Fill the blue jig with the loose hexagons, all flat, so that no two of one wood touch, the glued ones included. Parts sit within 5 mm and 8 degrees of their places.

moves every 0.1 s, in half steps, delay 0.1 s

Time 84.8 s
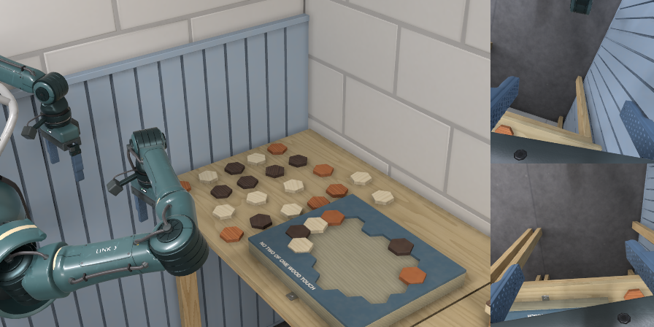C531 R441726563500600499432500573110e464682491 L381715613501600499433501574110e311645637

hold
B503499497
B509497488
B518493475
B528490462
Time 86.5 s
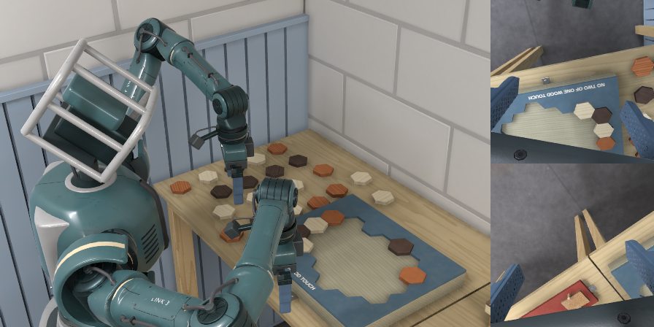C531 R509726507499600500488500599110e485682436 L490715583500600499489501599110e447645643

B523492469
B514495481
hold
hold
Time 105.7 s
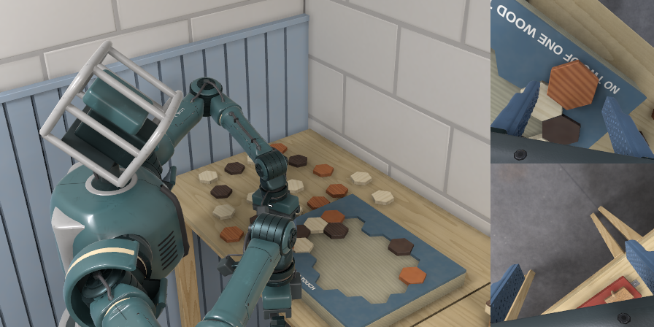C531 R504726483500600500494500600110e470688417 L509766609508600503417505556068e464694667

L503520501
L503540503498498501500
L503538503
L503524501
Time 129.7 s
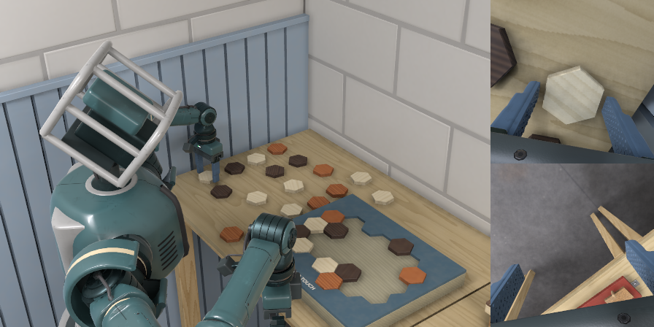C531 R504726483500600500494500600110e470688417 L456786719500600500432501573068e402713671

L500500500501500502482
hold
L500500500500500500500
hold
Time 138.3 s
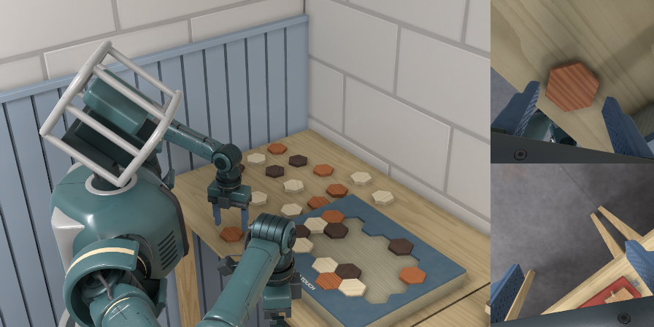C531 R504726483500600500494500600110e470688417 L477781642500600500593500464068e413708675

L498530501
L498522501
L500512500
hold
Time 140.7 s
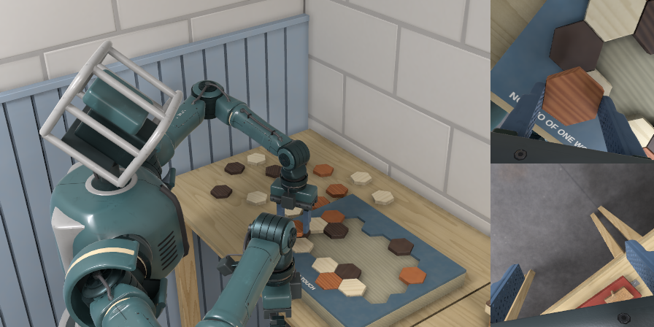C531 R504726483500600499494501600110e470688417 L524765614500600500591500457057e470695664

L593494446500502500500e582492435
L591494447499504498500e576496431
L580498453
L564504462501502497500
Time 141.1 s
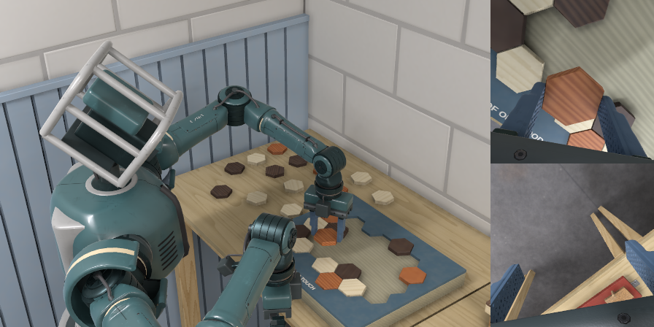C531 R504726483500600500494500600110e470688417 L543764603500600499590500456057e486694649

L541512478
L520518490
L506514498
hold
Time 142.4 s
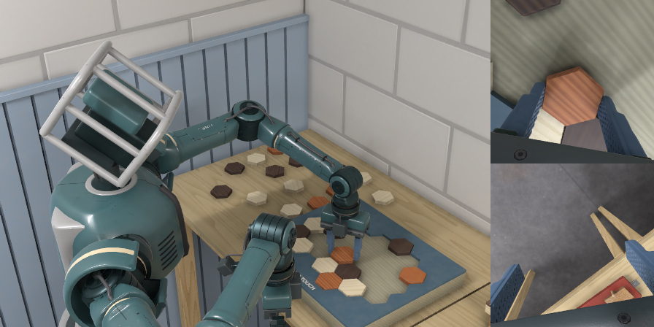C531 R504726483500600500494500600110e470688417 L549775600500600500589500455057e492701643

L500508500500500500510
L500504500500500500506e501494497
L500498500500500500505
L497484503
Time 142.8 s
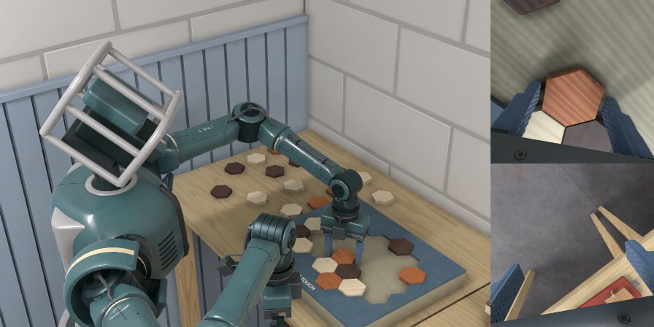C531 R504726483500600500494500600110e470688418 L549777600500600500589500455064e492700643

L491472510
L474474532500492500500
L455484554500484500500
L439494574500478500500
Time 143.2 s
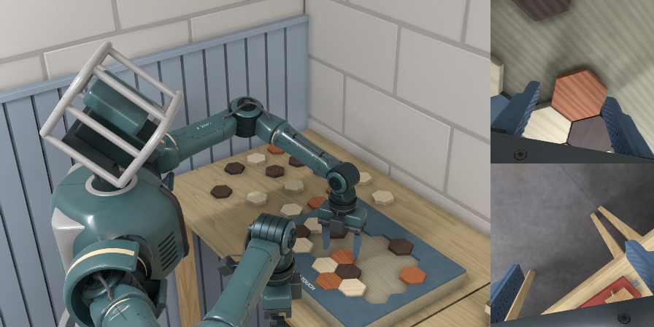C531 R504726483500600500494500600110e470688418 L545772605500600500591500458068e486698650

L431498581498474501500
L428500584499472503500e419496566
L430502584501472502500e416498559
L430502584500472500500e413504552
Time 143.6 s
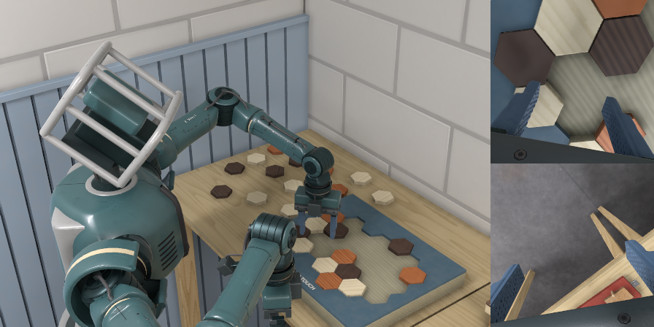C531 R504726483500600500494500600110e470688417 L530771622500600500597500477068e468697665

L428502584501472502500
L430500584501472502500
L430500584500472500500
L430502584500472500500
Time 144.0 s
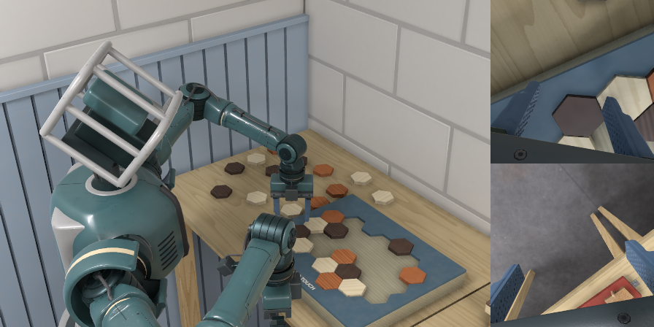C531 R504726483499600500494500600110e470688417 L515772641500600500600500498068e447700674

L428502584501472502500
L430502584501472502500
L432500583500472500500
L430500584500472500500
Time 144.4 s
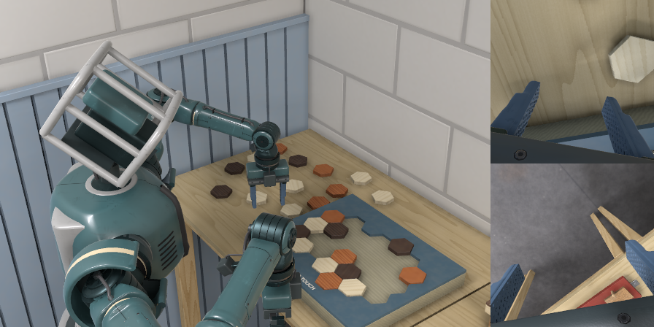C531 R504726483499600500494500600110e470688417 L499772659500600499598500520068e425705676

L430502584501472502500
L430502584501472502500e428524486
L430502584501472502500e433524483
L432504583502472499500e441518482
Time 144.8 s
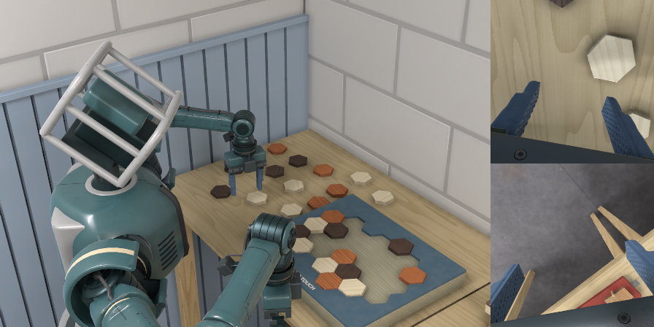C531 R504726483500600500494500600110e470688417 L484772678500600499591500541068e408710673

L432510583502472499500e450512483
L443520568501476502500e464510486
L456530552501482502500
L476532531500490500500
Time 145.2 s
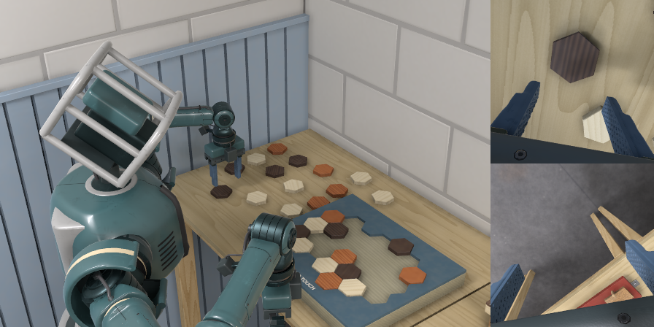C531 R504726483500600500494500600110e470688417 L470775694500600500582500558068e400712670

L490530513
L499518503
hold
hold
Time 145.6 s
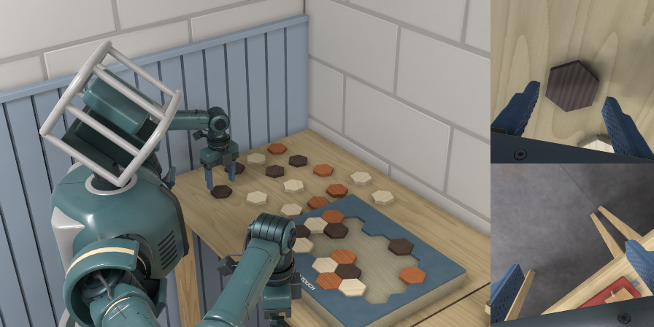C531 R504726483500600500494500600110e470688417 L468781697500600499580500560068e399712670

hold
L499512498
L499526498500502500500
L499528498
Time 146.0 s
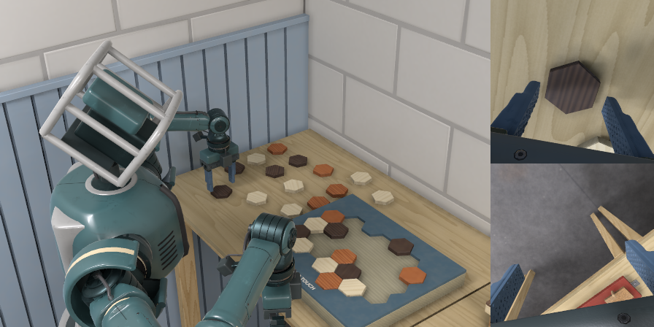C531 R504726483500600500494500600110e470688417 L468783697500600500580500560068e400712671

L498520501
L500510500
hold
hold
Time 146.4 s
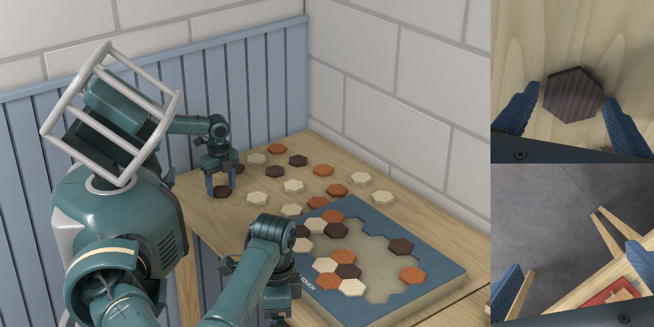C531 R504726483500600500494500600110e470688417 L468786697500600500581500559068e400712671

L500500500500500500482
hold
hold
hold
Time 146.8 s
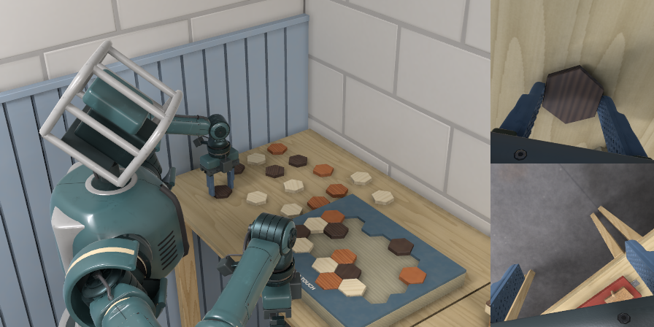C531 R504726483500600500494500600110e470688417 L468786697500600500581500559058e400712671

L500496500
L502484499
L506470493500500500490
L521462472e500502500
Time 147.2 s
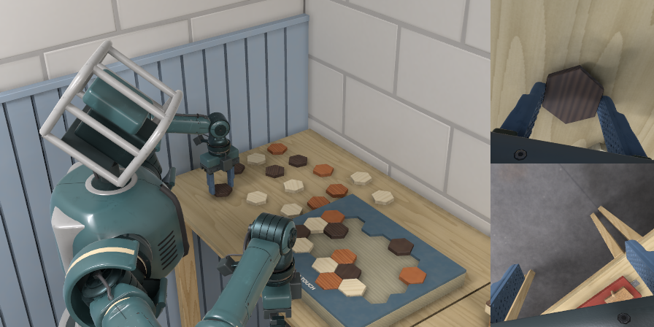C531 R504726483500600500494500600110e470688417 L468783696500600500581500559057e400712671

L538462449e512506504
L552470430
L561480420500502500500
L565484414
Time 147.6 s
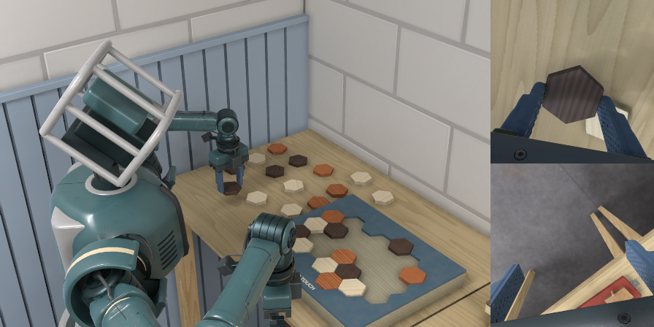C531 R504726483500600500494500600110e470688417 L479776682500600500581500559057e405711673

L565484414500502500500
L565486414
L565486414
L565484414499502498500
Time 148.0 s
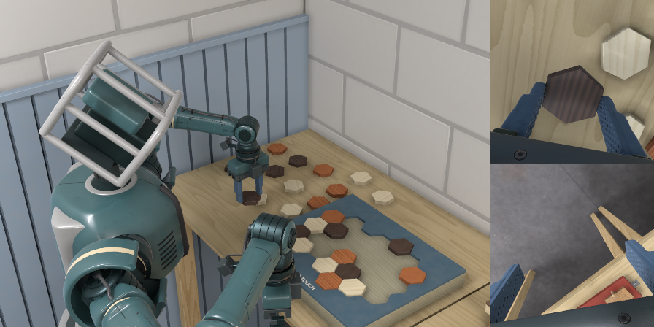C531 R504726483500600499494500600110e470688417 L493773663500600500581500558057e421706676

L565484414
L565484414
L566484416500502500500
L565484414e601470479
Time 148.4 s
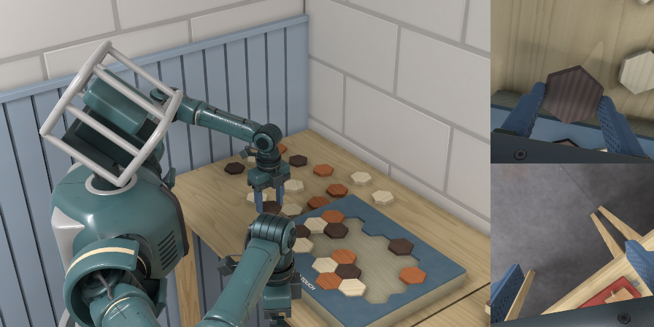C531 R504726483500600499494501600110e470688417 L507769644500600500582500557057e441701675

L565486414e597470474
L566484416499502498500e593474468
L565486414e593476459
L565486414e590480451
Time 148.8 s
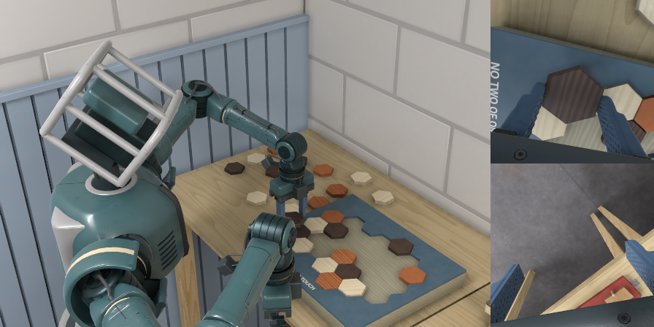C531 R504726483500600499494501600110e470688417 L522766625500600500583500556057e463695668

L563486415e588484444
L557492426e572490448
L547498440499502498500e557496454
L528508461
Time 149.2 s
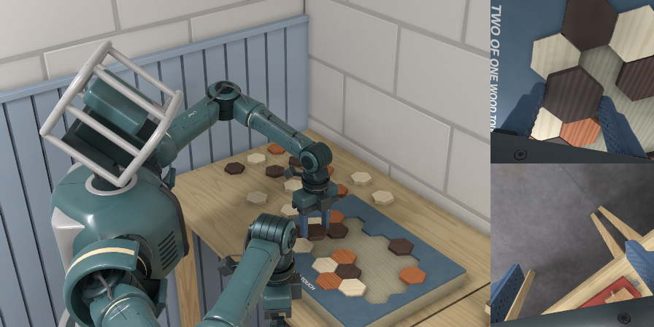C531 R504726483500600499494500600110e470688417 L534764609500600500583500555057e479693656

L512518482
L504514494
L502504499
hold
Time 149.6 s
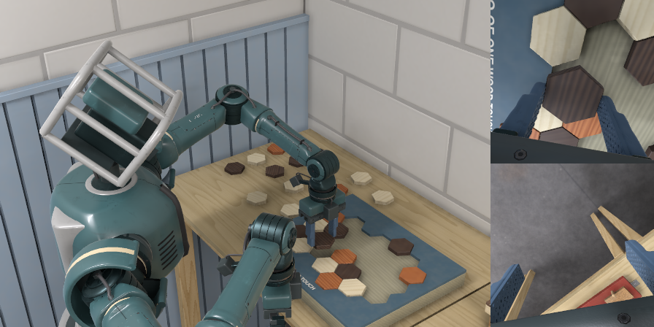C531 R504726483500600500494500600110e470688417 L536767606500600500583500555057e482694654

hold
L501520502
L503538503
L503536501
L500522500
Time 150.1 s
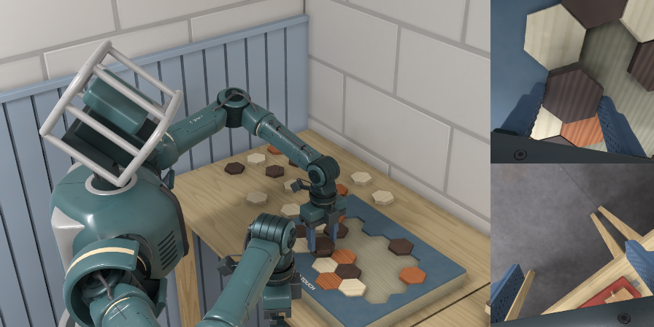C531 R504726483499600500494500600110e470688417 L536773606500600500583500555057e482697654

L497514499
L499512498
L499510498
L500508500500500500510
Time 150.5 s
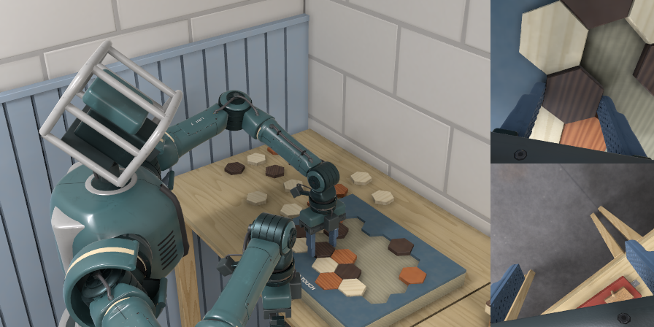C531 R504726483500600500494500600110e470688417 L536775606500600500583500555057e483698653

L500504500500500500506
hold
hold
L500498500500500500505
L497484503
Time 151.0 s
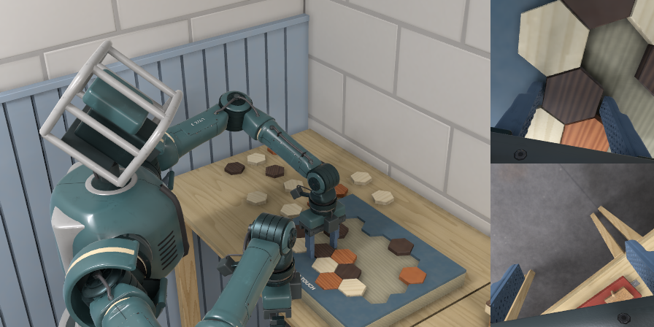C531 R504726483500600500494500600110e470688417 L536776606500600500583500555064e483698653

L494472513
L480474538500496500500e468486528
L467484563500494500500e450488541
L458494583500492500500
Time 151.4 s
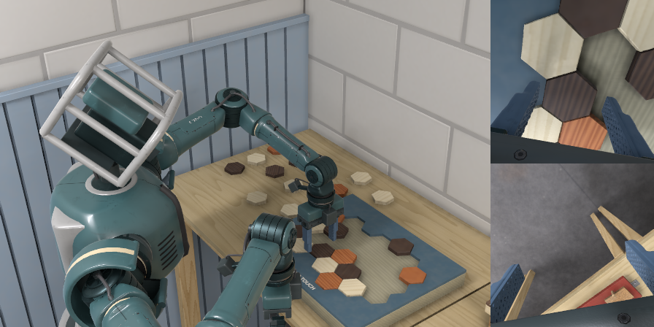C531 R504726483499600500494500600110e470688417 L533771612500600500582500557068e476695659

L451500594500488500500
L448504598501486502500
L449502595501488502500
L450502597501488502500
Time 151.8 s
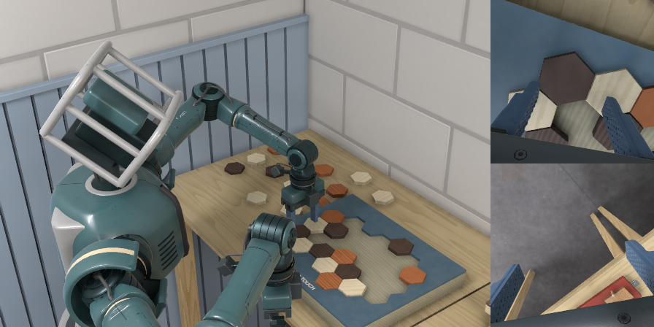C531 R504726483500600500494500600110e470688417 L523771632500600500577500564068e458698670

L450502597500488500500
L448502598500488500500
L448502598500488500500
L449502595501488502500
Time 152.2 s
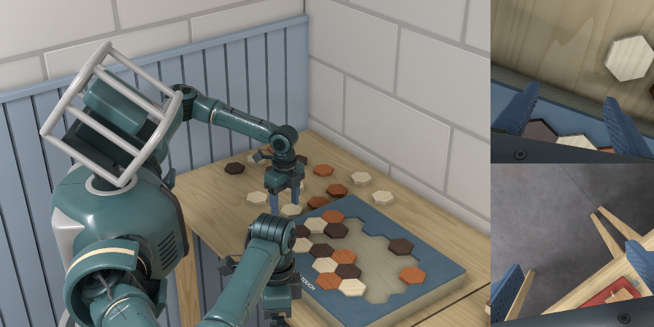C531 R504726483500600500494500600110e470688417 L511772654501600500571500570068e439702676

L449504595501488502500
L450506597500488500500
L451510594500488500500
L460520578503490501500
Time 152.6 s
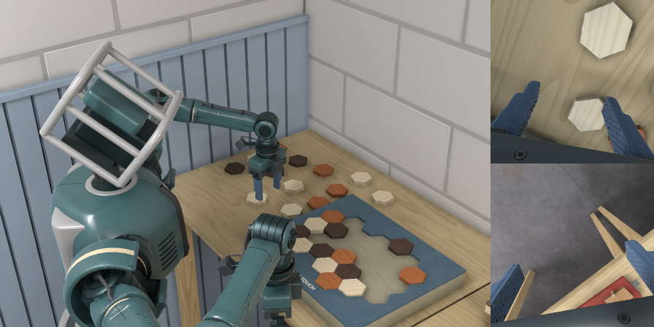C531 R504726483500600500494500600110e470688417 L500773675500600499564500577068e425705676

L470532559503494501500
L482534535500496500500
L493528516500498500500
L499518503
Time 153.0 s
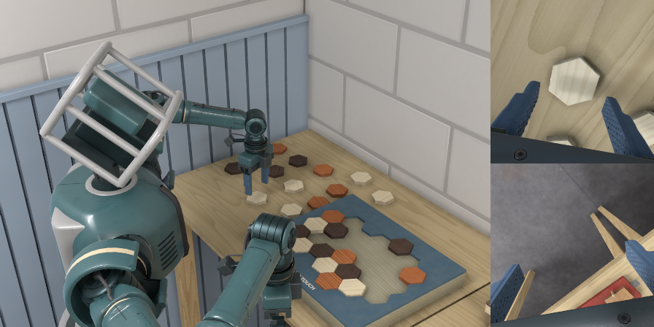C531 R504726483500600500494500600110e470688417 L495779686500600499561500580068e423706676

hold
hold
hold
L500514500
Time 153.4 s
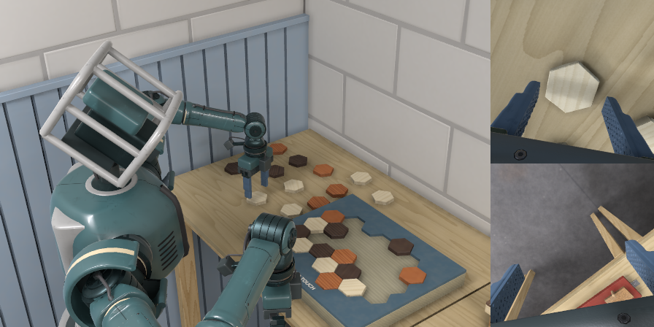C531 R504726483500600500494500600110e470688417 L495781686500600500561500579068e423706676

L500528500500502500500
L499530498
L499520498
L500510500
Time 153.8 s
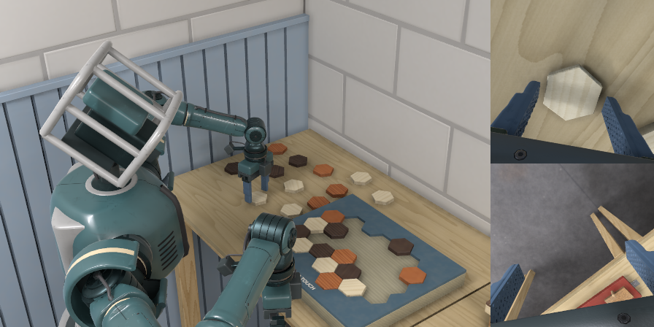C531 R504726483500600500494500600110e470688417 L495786686500600500561500579068e425706676

hold
hold
L500500500500500500482
hold
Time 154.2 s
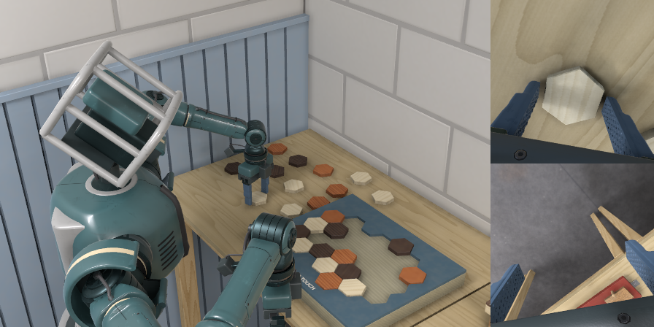C531 R504726483500600500494500600110e470688417 L495786686500600500561500579068e425706676

hold
hold
L500498500
L500484500
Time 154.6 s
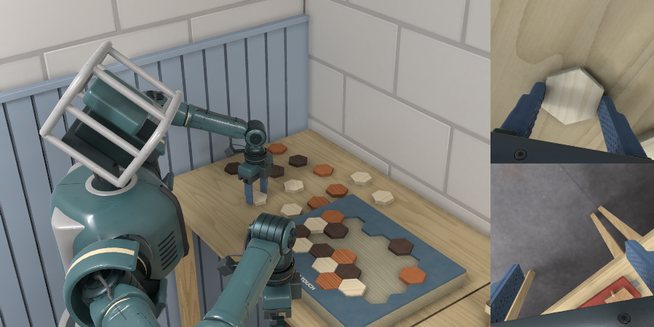C531 R504726483500600500494500600110e470688417 L495786686500600500561500579057e425706676

L503468497500498500490
L514454482500494500500
L528448463500490500500
L542456443500486500500
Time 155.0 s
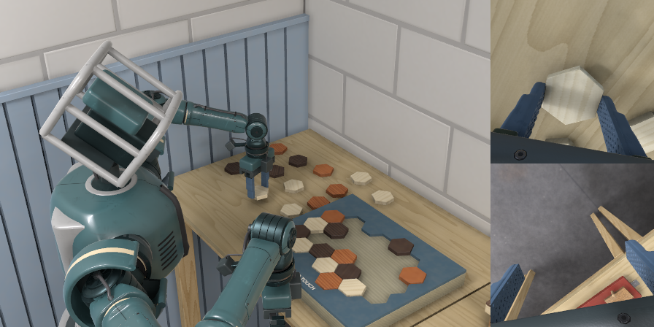C531 R504726483500600500494500600110e470688417 L498777682500600500558500581057e425705676

L553470427500484500500
L560480418500482500500
L559488416500482500500
L559490416500482500500
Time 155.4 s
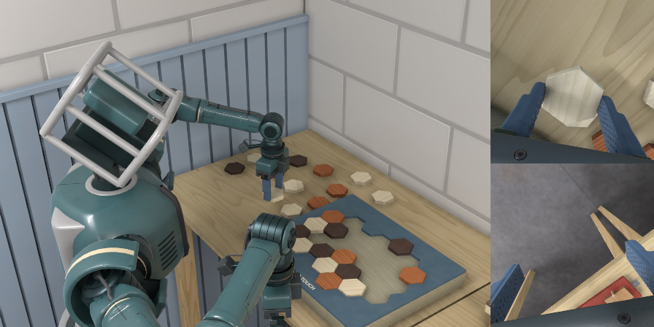C531 R504726483500600499494500600110e470688417 L510772665500600500547500588057e438703676

L558490419500482500500e574486486
L560490418499482498500e576482481
L561490420499482498500e577486476
L560490418499480498500e575490473
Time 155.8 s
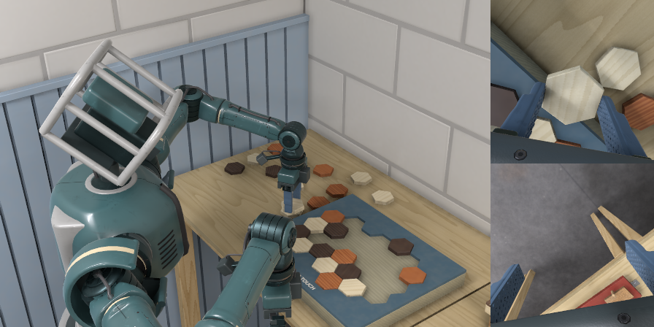C531 R504726483500600499494501600110e470688417 L523770647500600500534500594057e454700672

L560488418500480500500e577488465
L558490419500482500500e578486458
L560490418500482500500e573494456
L560488418499482498500e573494450
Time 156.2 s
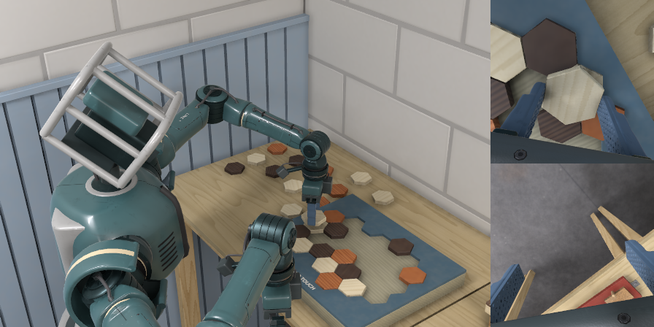C531 R504726483500600500494500600110e470688418 L536768629499600500520500598057e472698663

L558490419499482498500
L560490418501482497500
L560488418502482499500
L560490418500482500500
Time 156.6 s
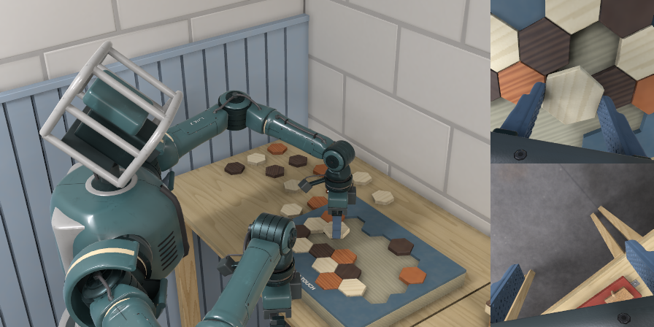C531 R504726483500600499494500600110e470688418 L549765611500600500506500600057e487698649

L559492421499482498500e556500424
L551496428499486498500e545498429
L542502443499490498500
L525512464499494498500
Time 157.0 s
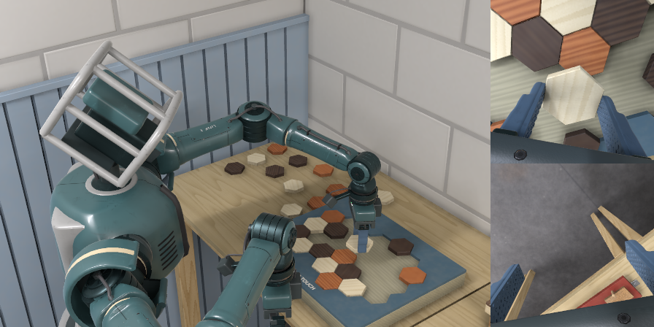C531 R504726483500600499494500600110e470688417 L561765595500600500495500600057e497698633

L512518482
L505512496
hold
hold
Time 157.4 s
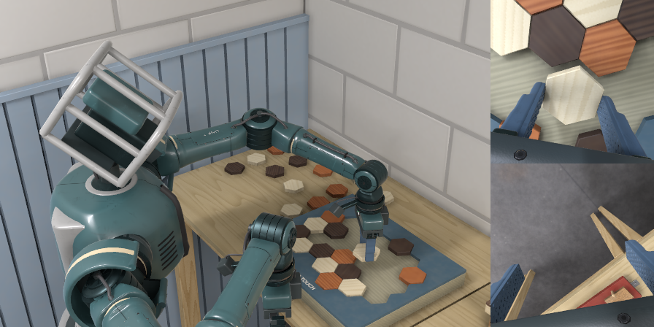C531 R504726483500600500494500600110e470688417 L562767593500600500494500600057e499700631

hold
L500522500
L503540501
L503538501
L500522500
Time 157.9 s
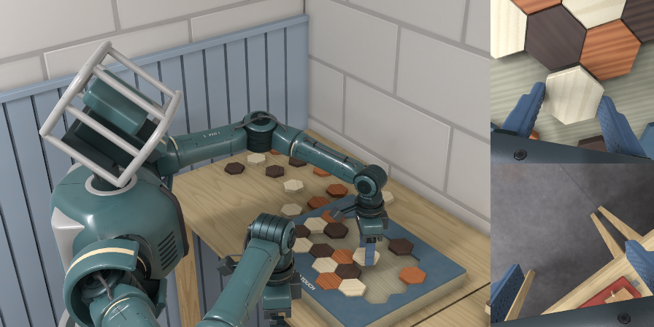C531 R504726483500600500494500600110e470688417 L563772593500600500494500600057e499703630

L500514500
L500512500
L500510500
L499508498500498500510
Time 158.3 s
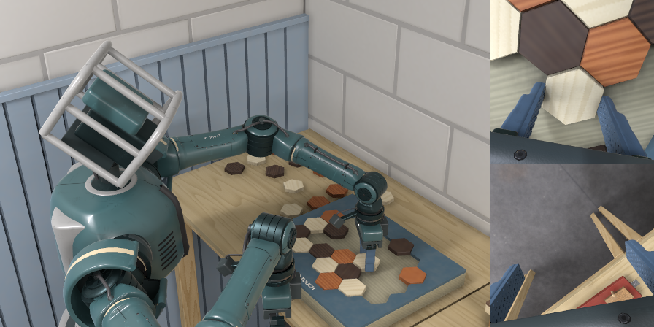C531 R504726483500600500494500600110e470688417 L563776593500600500494500600057e499705630

L499504498500498500506
L500502500
hold
L498498501500502500505
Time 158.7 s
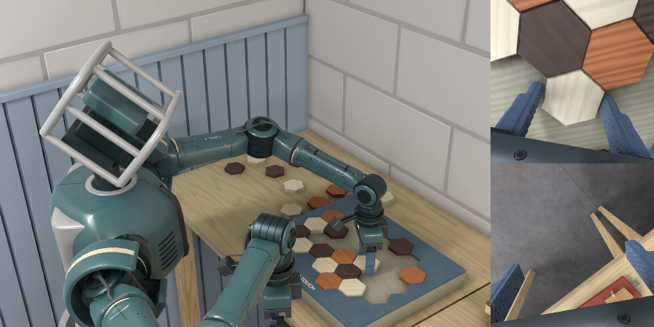C531 R504726483500600500494500600110e470688417 L563777593500600500493500600063e499705629

L497484503
L497470514
L490472540e485478532
L481480568e476478548
